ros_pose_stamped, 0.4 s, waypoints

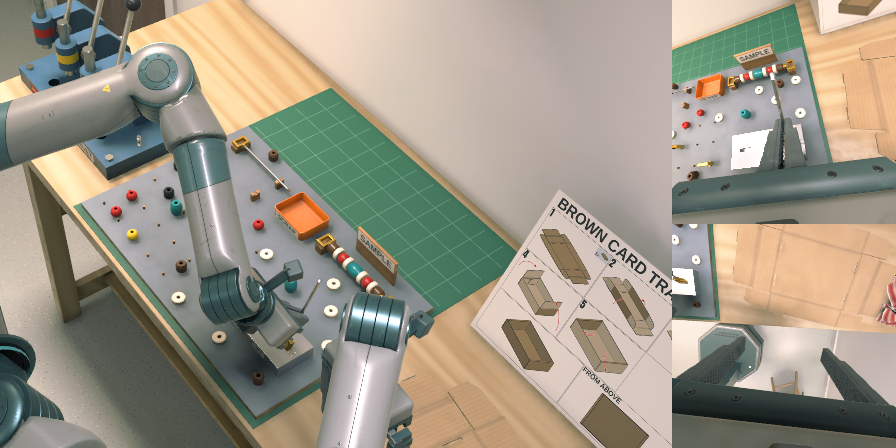R 463 -440 272, 0 0 -100, 0 -100 0, 128. L 568 -120 116, 58 19 -79, 8 -98 -17, 4. Base. Camera -8 -986 1480, 40 54 -74, 84 -54 5
right_pose: {position: {x: 0.4626, y: -0.4396, z: 0.2723}, orientation: {x: -1.000, y: 0.000, z: 0.001, w: 0.000}}
right_gripper: {position: 0.1280}
left_pose: {position: {x: 0.5683, y: -0.1205, z: 0.1155}, orientation: {x: -0.947, y: -0.014, z: -0.306, w: 0.094}}
left_gripper: {position: 0.0035}
base: {forward: 0.0000, left: 0.0000, turn_left: 0.000}

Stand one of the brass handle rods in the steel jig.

right_pose: {position: {x: 0.4632, y: -0.4398, z: 0.2720}, orientation: {x: -1.000, y: 0.000, z: 0.001, w: 0.000}}
left_pose: {position: {x: 0.5475, y: -0.1172, z: 0.1143}, orientation: {x: -0.906, y: -0.024, z: -0.420, w: 0.050}}
left_gripper: {position: 0.0002}
base: {forward: 0.0002, left: -0.0001, turn_left: 0.000}
